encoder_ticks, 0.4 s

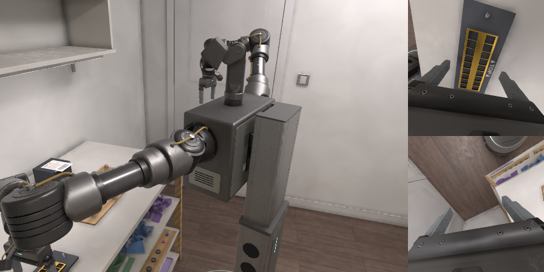R joints -18 135 23 113 -70 38 136, 419 -447 329, 0 0 -100, 0 100 0, 110. L joints 117 85 -133 105 -74 -2 36, 347 589 44, 0 0 -100, 95 30 0, 110. Torso joints 704. Base. Camera -340 833 742, 47 -79 -39, -85 -53 4
1846,3579,2314,3333,1251,2477,3598,110,3374,3018,539,3240,1206,2027,2458,110,704,0,0,2048

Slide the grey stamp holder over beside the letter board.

1847,3579,2314,3333,1251,2477,3598,110,3324,3004,522,3227,1273,2017,2456,110,704,0,0,2048
